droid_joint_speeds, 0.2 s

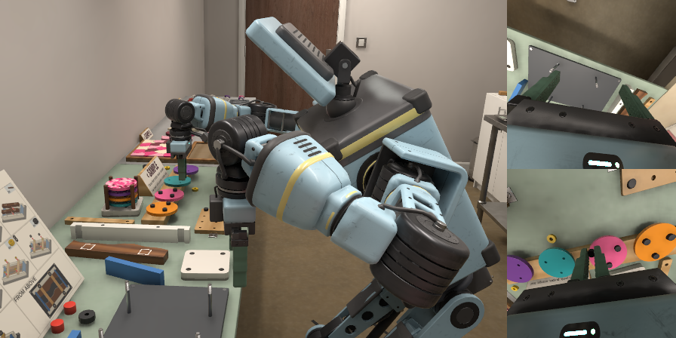R joints 111 60 -71 96 87 -101 44, 526 -373 89, -1 0 -100, 14 99 0, 12. L joints 136 76 -80 118 106 -110 45, 401 384 202, 0 0 -100, 0 100 0, 110. Torso joints 353. Base. Camera 448 1102 604, -10 -94 -32, -100 10 2

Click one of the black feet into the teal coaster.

[0.01, 0.00, 0.05, -0.75, -0.14, 0.01, -0.76, 1.00, 0.00, 0.00, 0.00, 0.00, 0.00, 0.00, 0.00, 0.00, 0.000, 0.000, 0.000, 0.00]
